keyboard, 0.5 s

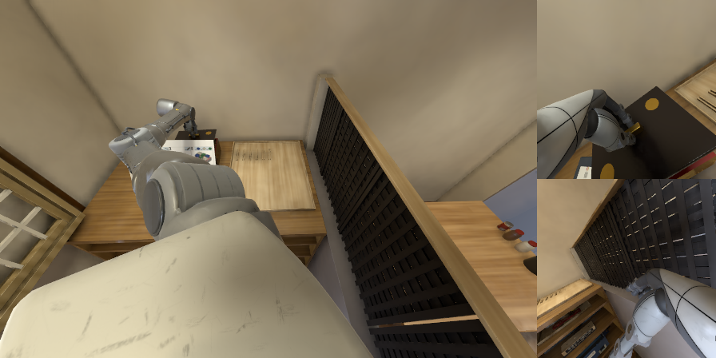R 153 638 -192, -37 52 77, 85 -14 50, 104, tips 9 -10 133, 25 112 135, 6 113 135, -11 113 131. L -411 577 836, 1 100 0, 7 0 -100, 8, tips 17 -42 135, 27 -66 137, 7 -66 136, -11 -43 71. Base. Head 64 48. Camera 763, 0 75 66, 100 0 0

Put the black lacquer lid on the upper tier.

L> a4 f35 w2 x8
